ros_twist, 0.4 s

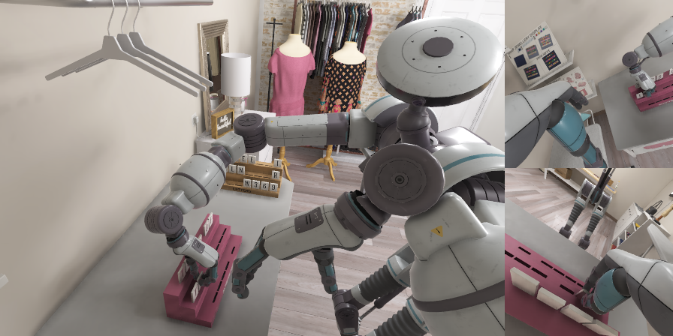R 668 69 118, 10 -2 -99, -98 19 -10, 3, tips 22 43 154, 30 67 154, 5 67 154. L 458 381 495, -1 -1 -100, -100 1 1, 119, tips 21 14 152, 30 -130 154, 6 -130 154. Base. Camera 529 699 894, -1 -87 -50, -100 -2 5

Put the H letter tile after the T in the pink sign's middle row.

right_twist: {linear: {x: -0.001, y: 0.001, z: 0.005}, angular: {x: 0.00, y: 0.00, z: 0.00}}
right_gripper: {position: 0.009}
right_thumb: {thumb_x: 0.000, thumb_y: -0.010, thumb_z: 0.001}
right_index: {index_x: 0.000, index_y: 0.009, index_z: 0.000}
right_middle: {middle_x: 0.000, middle_y: 0.011, middle_z: 0.000}
left_twist: {linear: {x: 0.000, y: 0.000, z: 0.000}, angular: {x: 0.00, y: 0.00, z: 0.00}}
left_gripper: {position: 0.119}
left_thumb: {thumb_x: 0.000, thumb_y: 0.000, thumb_z: 0.000}
left_index: {index_x: 0.000, index_y: 0.000, index_z: 0.000}
left_middle: {middle_x: 0.000, middle_y: 0.000, middle_z: 0.000}
cmd_vel: {linear: {x: 0.000, y: 0.000}, angular: {z: 0.000}}
